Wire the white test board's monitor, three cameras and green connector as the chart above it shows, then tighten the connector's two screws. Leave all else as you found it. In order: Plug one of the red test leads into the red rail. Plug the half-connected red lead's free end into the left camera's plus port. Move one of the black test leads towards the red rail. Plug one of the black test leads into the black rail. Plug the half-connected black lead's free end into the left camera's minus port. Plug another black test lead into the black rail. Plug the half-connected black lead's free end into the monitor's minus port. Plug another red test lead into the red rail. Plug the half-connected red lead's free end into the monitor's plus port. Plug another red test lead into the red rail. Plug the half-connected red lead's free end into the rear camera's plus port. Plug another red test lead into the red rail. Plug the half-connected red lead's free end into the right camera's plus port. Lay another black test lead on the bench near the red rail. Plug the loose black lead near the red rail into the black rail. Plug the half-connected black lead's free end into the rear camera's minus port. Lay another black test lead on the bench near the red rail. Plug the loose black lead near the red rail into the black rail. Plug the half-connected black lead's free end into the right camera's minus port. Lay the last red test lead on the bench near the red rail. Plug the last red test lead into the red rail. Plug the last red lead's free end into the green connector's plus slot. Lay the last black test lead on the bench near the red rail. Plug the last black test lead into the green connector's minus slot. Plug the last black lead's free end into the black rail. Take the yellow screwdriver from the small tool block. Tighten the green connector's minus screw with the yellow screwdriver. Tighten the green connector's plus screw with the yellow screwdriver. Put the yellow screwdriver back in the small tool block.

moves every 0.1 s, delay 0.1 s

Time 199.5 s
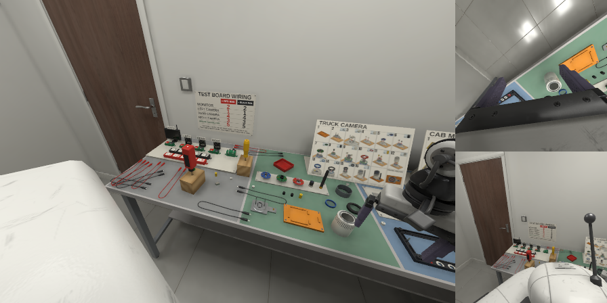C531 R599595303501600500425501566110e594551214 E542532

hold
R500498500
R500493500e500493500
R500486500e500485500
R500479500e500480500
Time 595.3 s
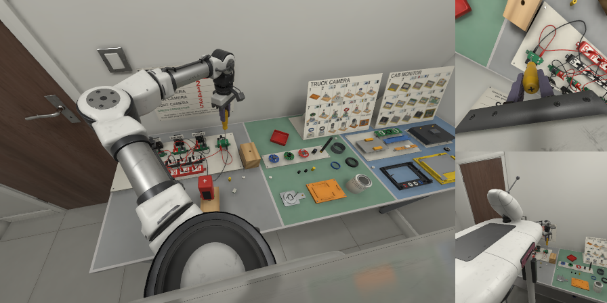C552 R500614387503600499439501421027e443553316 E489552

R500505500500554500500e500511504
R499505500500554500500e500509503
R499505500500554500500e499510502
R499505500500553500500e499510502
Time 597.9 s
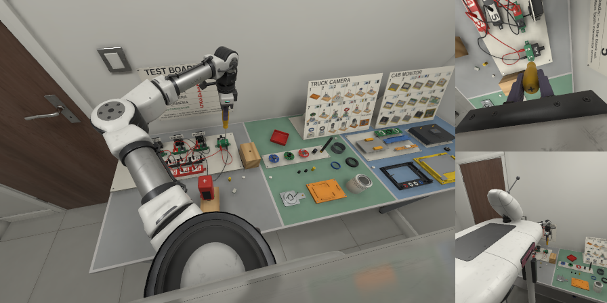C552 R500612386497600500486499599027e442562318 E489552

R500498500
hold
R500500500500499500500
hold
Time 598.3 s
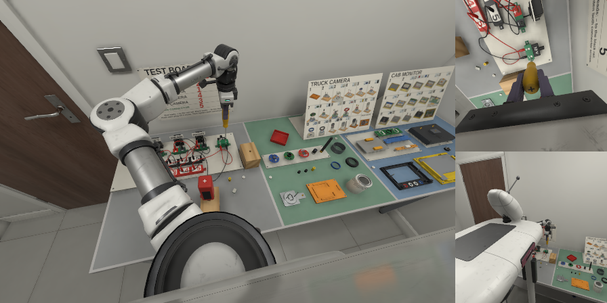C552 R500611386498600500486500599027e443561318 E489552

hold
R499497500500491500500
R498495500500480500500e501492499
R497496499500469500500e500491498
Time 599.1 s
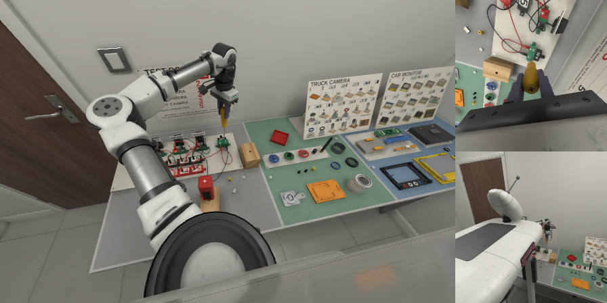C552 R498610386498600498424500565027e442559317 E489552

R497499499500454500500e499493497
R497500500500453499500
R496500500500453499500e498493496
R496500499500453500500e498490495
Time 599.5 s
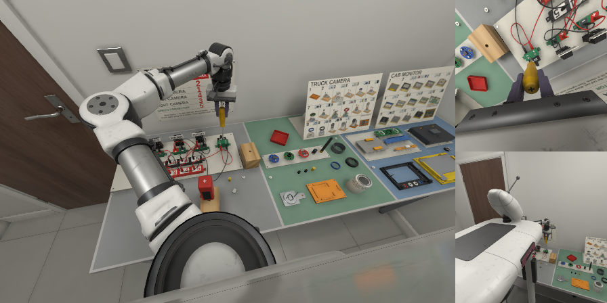C552 R497610386500600497400500500027e442556316 E489552

R496499499500453500500e498491495
R497500499500454500500e498492495
R497500500500454500500
R497500499500453500500e498491495
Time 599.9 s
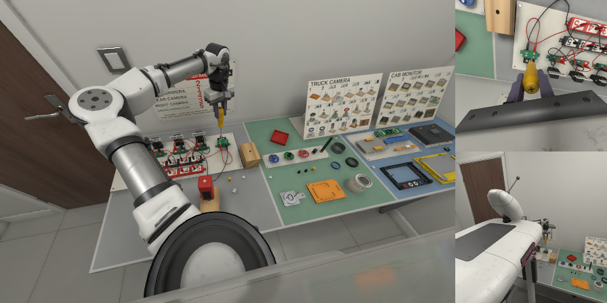C552 R495610385502600498430500429027e441552314 E489552

R496500499500453499500
R496499499501454499500e498489493
R497500499501456500500e497496495
R497500500500462500500e496504498
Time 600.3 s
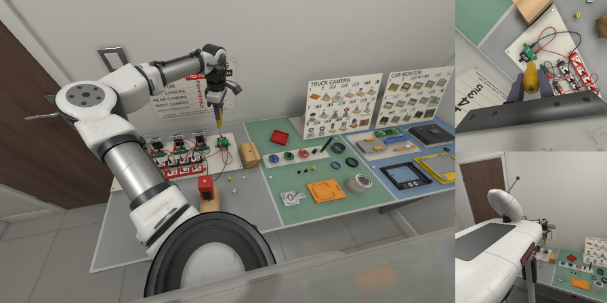C552 R494610385503600500484500401027e440548312 E489552

R498500500500471500500
R499500500500483500500
hold
hold
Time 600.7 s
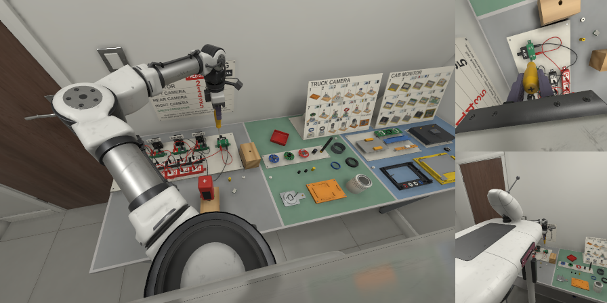C552 R493610385503600501520500402027e439549311 E489552

R500503500
R501506500
R501507499
R500506499
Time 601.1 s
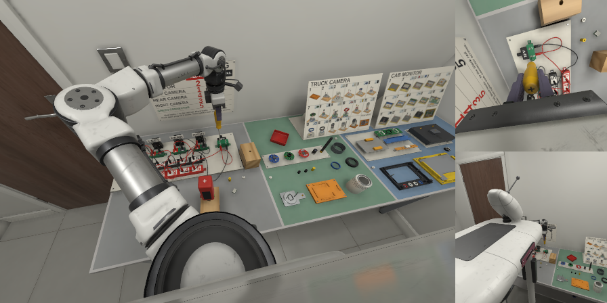C552 R493612385503600501520500402027e439550311 E489552

R500505500
R500504501
R500504500
R500504500
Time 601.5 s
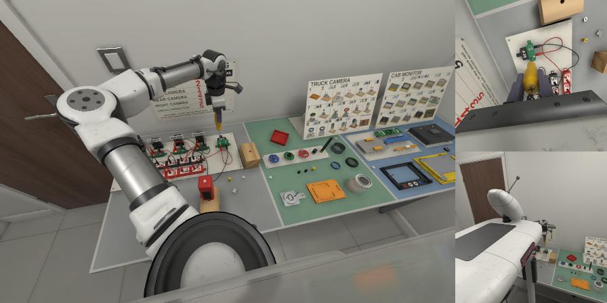C552 R493614385503600501520500402027e439551311 E489552

hold
hold
R500504500500516500500
R500505500500534500500e498510502
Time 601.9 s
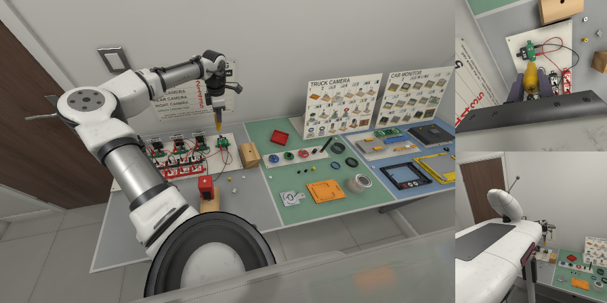C552 R493614385503600501517501401027e439551312 E489552

R500505500499546500500e499511503
R500505500499553500500e499512503
R500505499499556500500e499512503
R500505499499556500500e499512503
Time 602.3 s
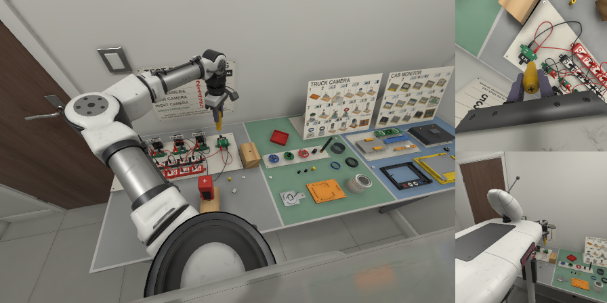C552 R493614385502600499449500414027e438555313 E489552

R500505499499556500500e500511503
R500505500499557500500e500511503
R499505500499557500500e500510503
R499505500499556500500e500508502
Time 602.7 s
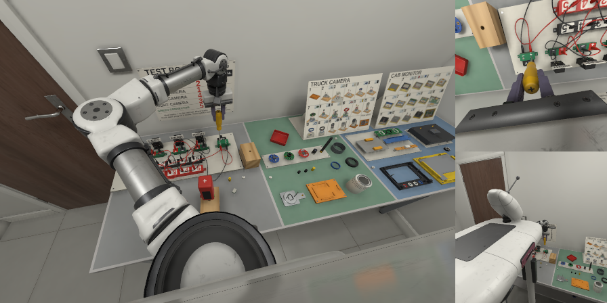C552 R493614385500600498402500482027e438559314 E489552

R499505500499556500500e500509502
R500505500499557500500e500509502
R499505500499557500500e499508501
R499504500499556500500e499507501
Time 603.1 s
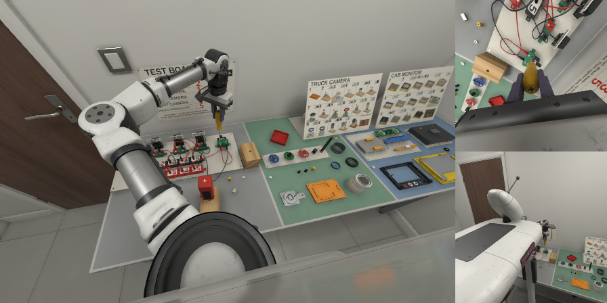C552 R493614385498600498421499561027e439561315 E489552

R500504500499556500500e499507501
R500504500499557500500e499508501
R500504500499557500500e498506499
R500504500499556500500e498506499
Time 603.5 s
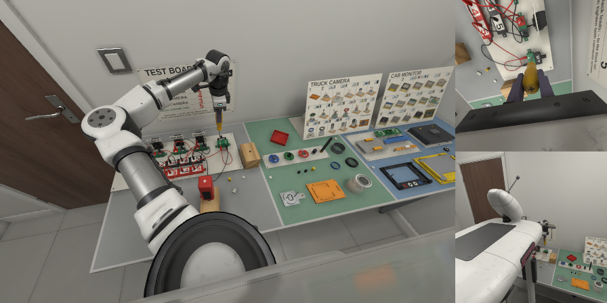C552 R493614385497600500494500600027e438564315 E489552

R500504500499556500500e497506498
R500504500499557500500e497506498
R500504500499557500500e497509499
R500504501500555500500e497509499
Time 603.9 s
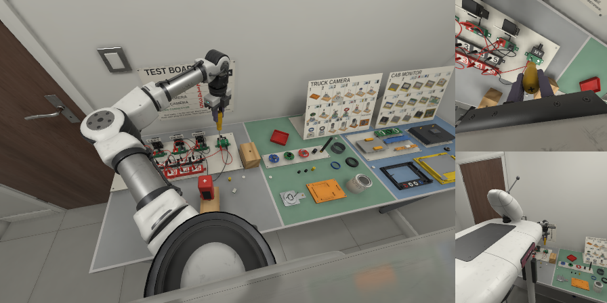C552 R493614385498600503570500571027e437565314 E489552

R500504501500549500500e498506499
R500504500500540500500e499505500
R500504500500524500500
R500504500500509500500
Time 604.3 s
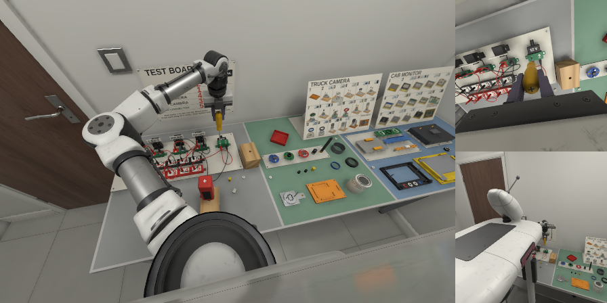C552 R493615385499600503599500513027e436568314 E489552

hold
hold
R500502501500496500500
R500499501500493500500
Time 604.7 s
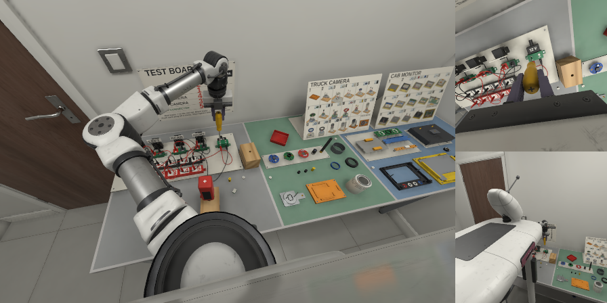C552 R493615385500600504599500511027e436568314 E489552

R500496501500493500500
R500494500500492500500
R500495500501481500500
R500498500500468500500e501495500
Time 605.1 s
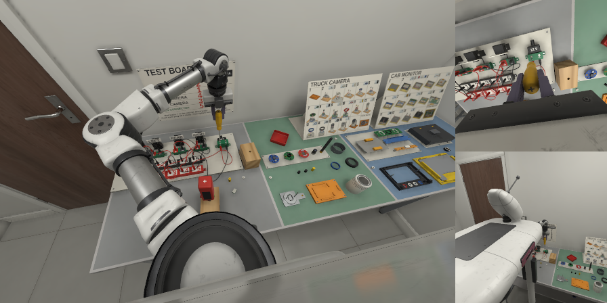C552 R493613385499600503597500525027e437568314 E489552

R499500499500456500500
R499500499500449500500e502492500
R500500499500446500500
R500499500500445500500e503495502
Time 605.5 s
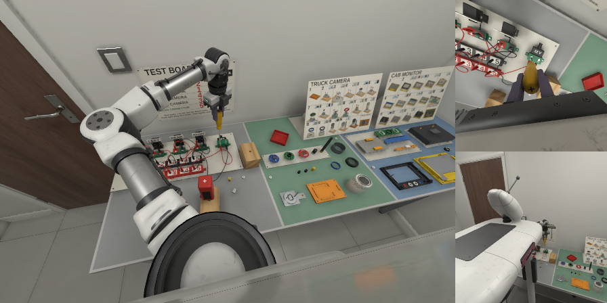C552 R492612385497600502559500580027e437565314 E489552

R500500500500445500500e502495501
R499500499500445500500e501492499
R500500499501445500500
R500499500501445500500e501496500
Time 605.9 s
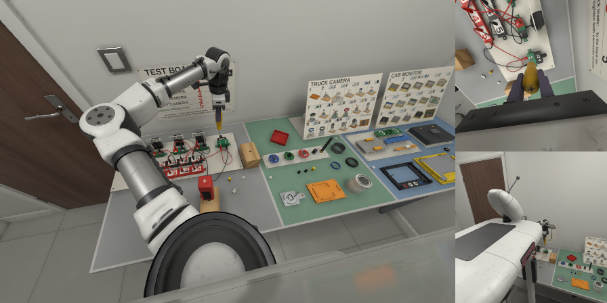C552 R492613385497600499480500598027e438562315 E489552

R501500499500445499500e501495500
R500500499500445499500
R500500500500445500500e501493499
R500500500500445500500
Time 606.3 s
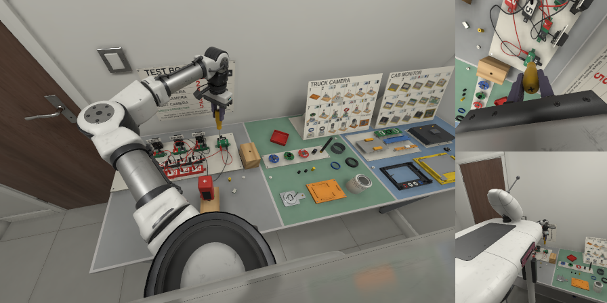C552 R493613385499600497414500551027e439561315 E489552

R501499500500446500500e500491497
R501500500500445499500
R500500500500445500500e499491496
R500500500500445500500
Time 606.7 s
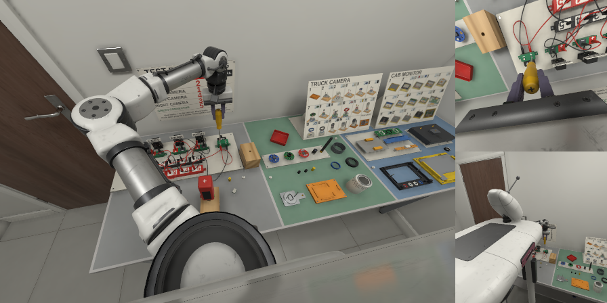C552 R493613385501600497404500471027e439557314 E489552

R500499501501445500500e499491496
R500500500501445499500
R500500500500445499500e500489496
R500500501500447500500
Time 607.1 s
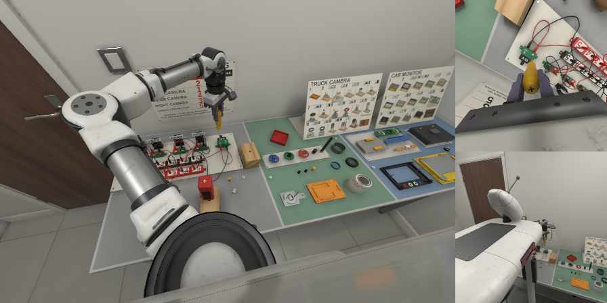C552 R493613385503600499457501410027e438554312 E489552

R501499501500453500500e503487497
R501500500500461500500
R500502500500477500500
R500505500
